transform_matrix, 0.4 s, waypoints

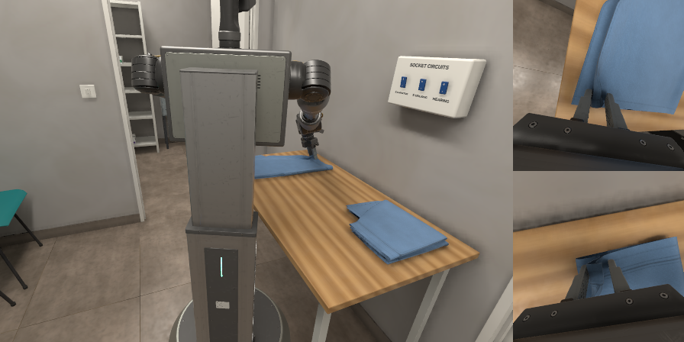R 682 -406 827, -1 -34 -94, -90 -41 16, 35. L 616 36 823, -15 -36 -92, -87 -40 30, 25. Base. Camera -813 -121 1397, 91 3 -41, 5 -100 3
right matrix: 0.442 -0.897 -0.008 0.682 -0.844 -0.412 -0.342 -0.406 0.304 0.158 -0.939 0.827; gripper: 0.035
left matrix: 0.477 -0.866 -0.153 0.616 -0.841 -0.399 -0.364 0.036 0.254 0.303 -0.919 0.823; gripper: 0.025
base: 0.000 0.000 0.000

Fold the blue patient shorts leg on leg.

right matrix: 0.418 -0.906 0.063 0.687 -0.854 -0.416 -0.314 -0.404 0.310 0.077 -0.947 0.831; gripper: 0.070
left matrix: 0.441 -0.896 -0.047 0.619 -0.861 -0.407 -0.304 0.037 0.253 0.175 -0.952 0.828; gripper: 0.070
